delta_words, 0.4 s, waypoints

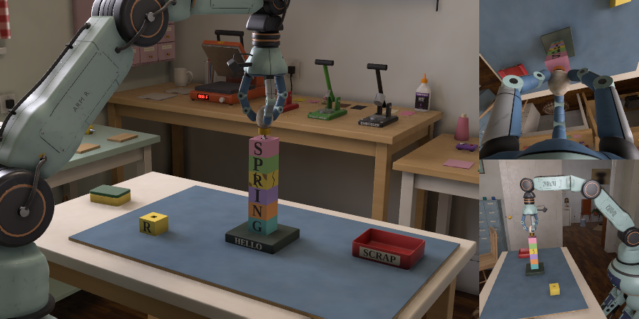R 56 287 1392, 0 100 0, -18 0 98, 32, tips 0 -24 146, 20 12 146, -21 12 146. Base. Camera 586, 0 27 96, 100 -1 0

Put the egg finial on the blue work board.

R left 11 up 17 near 18 cw 6 close 15t500517492i480488489m521488489 B500500500
